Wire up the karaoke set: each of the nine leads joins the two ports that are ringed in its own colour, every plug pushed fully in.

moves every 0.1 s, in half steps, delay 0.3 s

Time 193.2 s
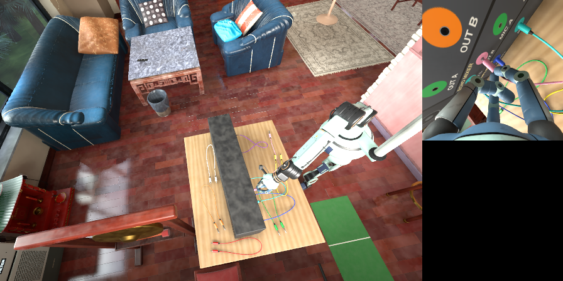C559 R541775331443581488580558516017t500528601i506508646m493508646e637684384

hold
hold
hold
Ri489493493m511493493
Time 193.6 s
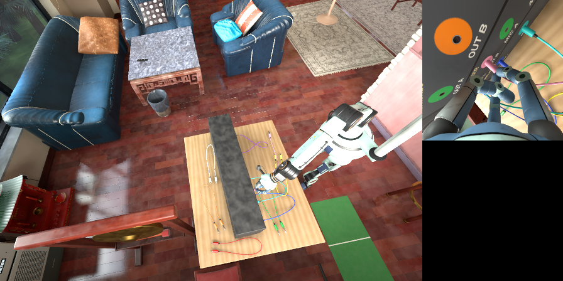C559 R539774331443582488580558516022t500528601i507513647m493513647e636686384

Ri503502500m497502500
Rt500500501i504502500m495502500
Ri505500500m494501500
Ri504498500m496498500
Ri502495501m498495501
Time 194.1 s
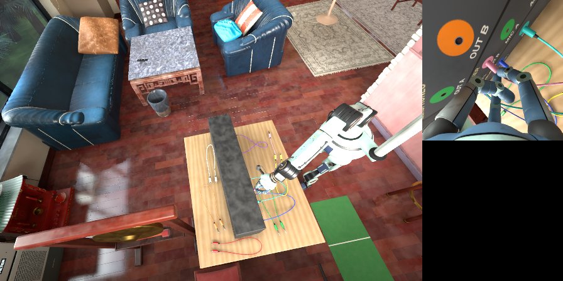C559 R538774331443581488580558516026t500528601i508516647m492516647e635686384

Ri499494501m503494501
Ri495500500m505500500
Ri491502499m509502499
Ri489505497m512504497
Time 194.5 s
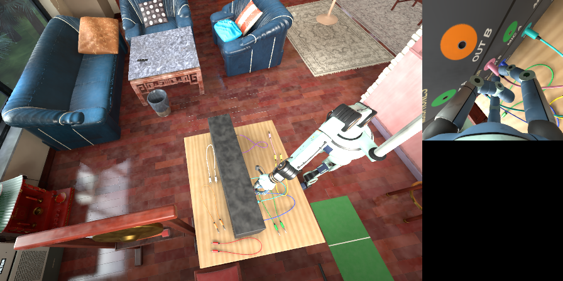C559 R537775331443581488580558516027t500528602i512513647m487513647e635686384

Ri486506496m514504496
Ri485506493m516504493
R506502501i483505492m518504491
R525496509501504496500i482504490m518503490
